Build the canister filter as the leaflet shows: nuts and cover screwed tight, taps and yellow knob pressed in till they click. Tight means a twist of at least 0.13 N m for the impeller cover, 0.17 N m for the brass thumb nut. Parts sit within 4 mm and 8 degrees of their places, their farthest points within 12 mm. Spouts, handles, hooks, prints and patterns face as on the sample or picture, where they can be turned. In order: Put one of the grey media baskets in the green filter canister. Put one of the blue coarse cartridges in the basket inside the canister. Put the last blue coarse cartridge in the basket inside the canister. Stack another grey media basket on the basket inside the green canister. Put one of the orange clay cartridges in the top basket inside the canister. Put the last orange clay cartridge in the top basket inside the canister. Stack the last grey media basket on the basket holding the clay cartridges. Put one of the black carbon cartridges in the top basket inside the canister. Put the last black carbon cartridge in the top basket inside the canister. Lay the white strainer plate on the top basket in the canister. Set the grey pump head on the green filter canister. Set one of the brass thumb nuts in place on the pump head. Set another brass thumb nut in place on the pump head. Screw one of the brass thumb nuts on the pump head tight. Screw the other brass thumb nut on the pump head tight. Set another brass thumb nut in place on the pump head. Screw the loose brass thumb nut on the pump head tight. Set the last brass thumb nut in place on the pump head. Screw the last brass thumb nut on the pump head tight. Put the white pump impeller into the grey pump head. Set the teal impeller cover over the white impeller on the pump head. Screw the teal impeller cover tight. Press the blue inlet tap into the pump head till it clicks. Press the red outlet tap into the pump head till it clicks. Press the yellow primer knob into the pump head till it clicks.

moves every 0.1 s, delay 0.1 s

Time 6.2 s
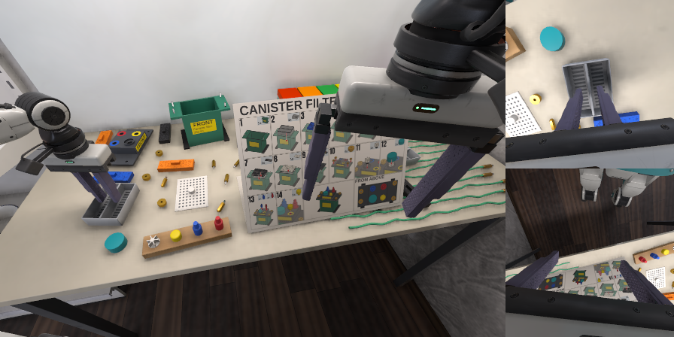C544 R538562296500600500402500520128e607508268 L403620339500600500400500501030e373543271 E512545

L500512500
L500507500
hold
hold
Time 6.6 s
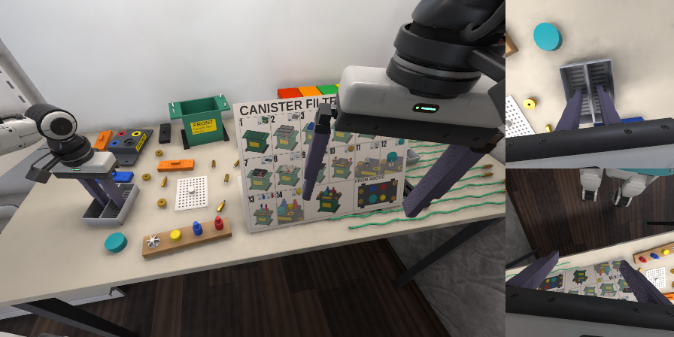C544 R538562296500600500402500520128e607508268 L403625339500600500400500501030e373543271 E512545

L500500500500500500470
hold
hold
hold
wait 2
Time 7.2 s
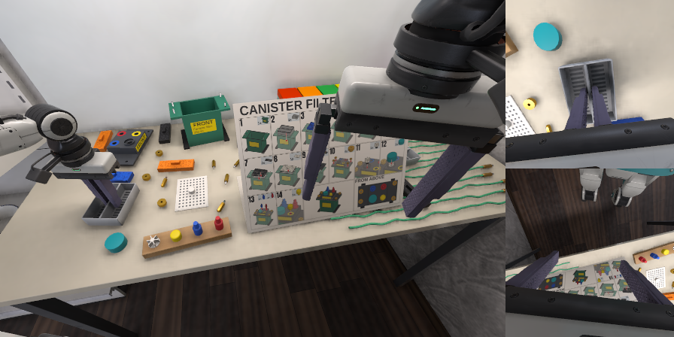C544 R538562296500600500402500520128e607508268 L403625339500600500400500501004e373543271 E512545

hold
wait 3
L500491501500501500500
L501482502500504500500
L504476506500510500500
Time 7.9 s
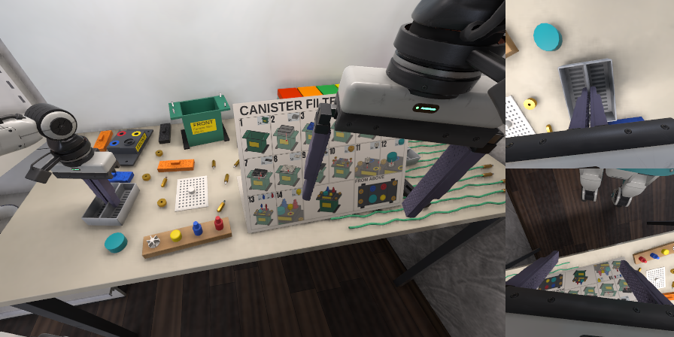C544 R538562296500600500402500520128e607508268 L403622339500600500400500503004e373543271 E512545

L508472512500516500500
L511472516500519500500
L513474518500519500500
L513476519500518500500
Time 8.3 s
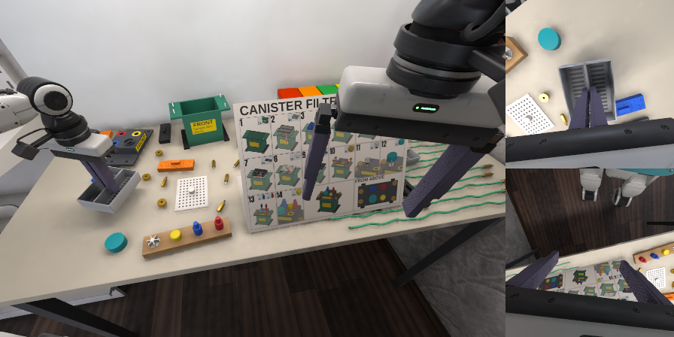C544 R538562296500600500402500520128e607508268 L407610345500600500404500527004e376542277 E512545

L514476520501519500500e513493520
L514477521501519500500e515493521
L514477521501518501500
L514478521500518501500
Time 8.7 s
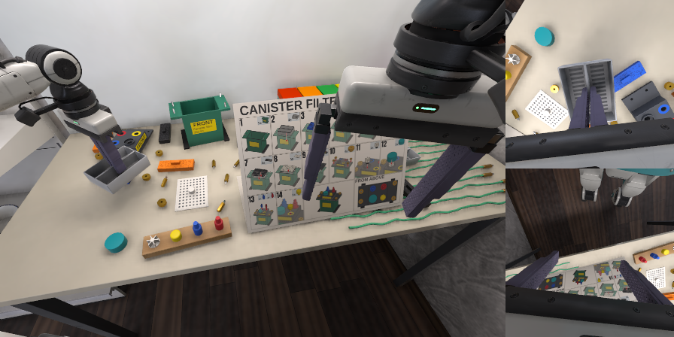C544 R538562296500600500402500520128e607508268 L412600354500600500415500553004e383540286 E512545

L514478522500519500500
L515479522500519500500
L515479522501519500500
L515479522501519500500
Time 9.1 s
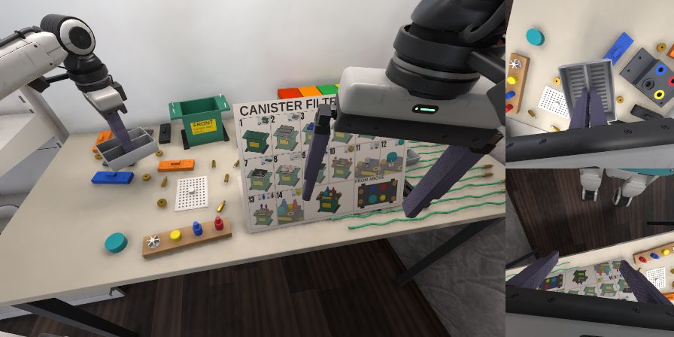C544 R538562296500600500402500520128e607508268 L419591363500600500434500575004e392537296 E512545

L514479521500518500500
L512483518501515500500
L508487513501511501500
L504493507501506501500
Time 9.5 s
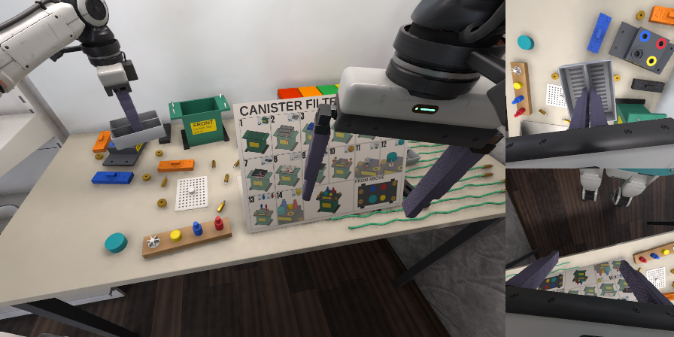C544 R538562296500600500402500520128e607508268 L424582372500600500455500589004e402533303 E512545

L502498502500502500500
hold
hold
B501500500
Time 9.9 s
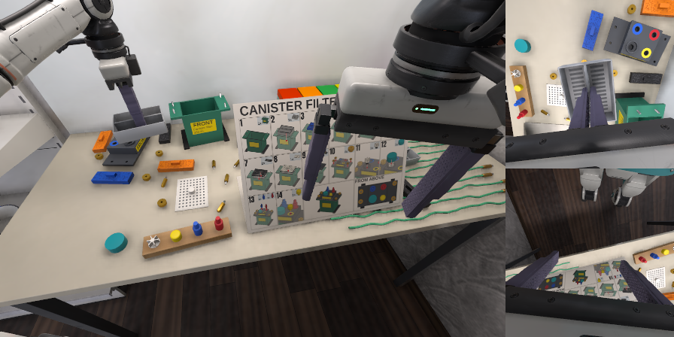C544 R538562296500600500402500520128e607508268 L425581373500600500458500591004e403532303 E512545

B508500497
B521500493
B536500488
L501502503 B548499485
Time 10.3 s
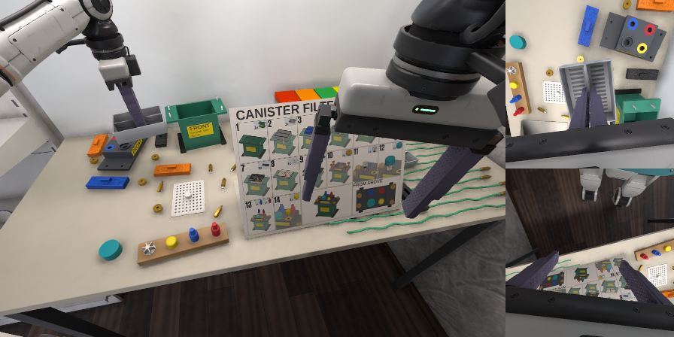C544 R538562296500600500402500520128e607508269 L425581373500600501458499591004e403533304 E512545

B555499483
B557499482
B555499482
B548499484
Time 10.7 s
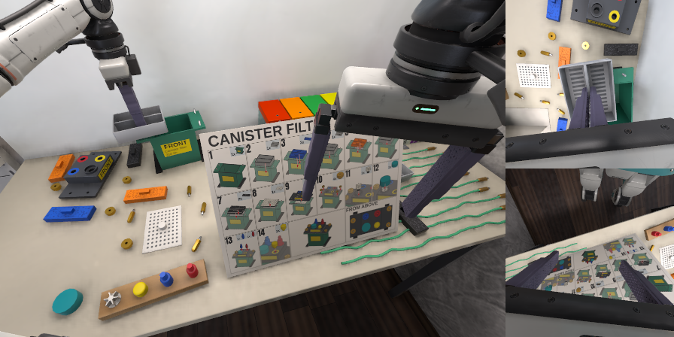C544 R538562296500600500402500520128e606508266 L425582373500600500458500591004e402532300 E512545

B537500488
B522500493
B508500497
hold
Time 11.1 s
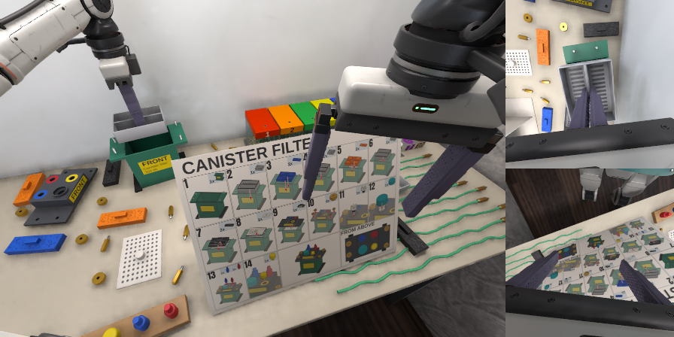C545 R538562296500600499402500520128e607508268 L425582373500600500458500591004e403532303 E512545

hold
hold
hold
hold
